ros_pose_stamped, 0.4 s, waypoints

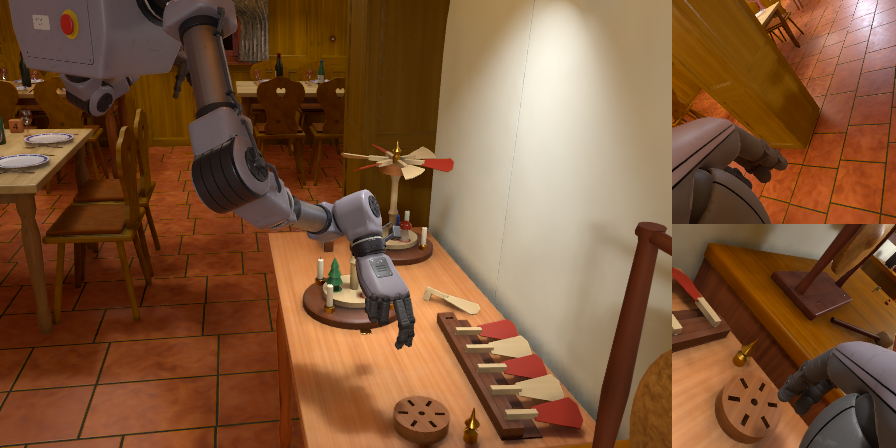R 158 -559 962, -4 -1 -100, -45 -89 3, 85, tips 14 -3 124, 25 97 126, 5 97 126, -11 40 66, -27 38 60. L 593 425 1247, 0 0 -100, -100 0 0, 96, tips 15 12 123, 26 -105 124, 5 -106 125, -16 -106 122, -40 -102 103. Base. Camera -699 -1021 1526, 77 53 -35, 57 -82 3
right_pose: {position: {x: 0.1577, y: -0.5587, z: 0.9620}, orientation: {x: 0.972, y: -0.232, z: -0.020, w: 0.008}}
right_gripper: {position: 0.0852}
right_thumb: {thumb_x: 0.0144, thumb_y: -0.0032, thumb_z: 0.1245}
right_index: {index_x: 0.0251, index_y: 0.0972, index_z: 0.1256}
right_middle: {middle_x: 0.0050, middle_y: 0.0969, middle_z: 0.1257}
right_ring: {ring_x: -0.0113, ring_y: 0.0397, ring_z: 0.0656}
right_little: {little_x: -0.0271, little_y: 0.0378, little_z: 0.0595}
left_pose: {position: {x: 0.5926, y: 0.4250, z: 1.2474}, orientation: {x: 0.707, y: -0.707, z: 0.000, w: 0.000}}
left_gripper: {position: 0.0960}
left_thumb: {thumb_x: 0.0150, thumb_y: 0.0120, thumb_z: 0.1231}
left_index: {index_x: 0.0259, index_y: -0.1054, index_z: 0.1244}
left_middle: {middle_x: 0.0050, middle_y: -0.1062, middle_z: 0.1253}
left_ring: {ring_x: -0.0161, ring_y: -0.1063, ring_z: 0.1217}
left_little: {little_x: -0.0397, little_y: -0.1020, little_z: 0.1032}
base: {forward: 0.0000, left: 0.0000, turn_left: 0.000}

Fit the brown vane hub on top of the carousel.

right_pose: {position: {x: 0.1186, y: -0.6508, z: 0.8934}, orientation: {x: 0.973, y: -0.230, z: -0.002, w: 0.003}}
right_gripper: {position: 0.0956}
right_thumb: {thumb_x: 0.0154, thumb_y: -0.0117, thumb_z: 0.1230}
right_index: {index_x: 0.0255, index_y: 0.1061, index_z: 0.1245}
right_middle: {middle_x: 0.0050, middle_y: 0.1062, middle_z: 0.1257}
right_ring: {ring_x: -0.0115, ring_y: 0.0397, ring_z: 0.0657}
right_little: {little_x: -0.0272, little_y: 0.0380, little_z: 0.0591}
left_pose: {position: {x: 0.5926, y: 0.4248, z: 1.2474}, orientation: {x: 0.707, y: -0.707, z: 0.000, w: 0.000}}
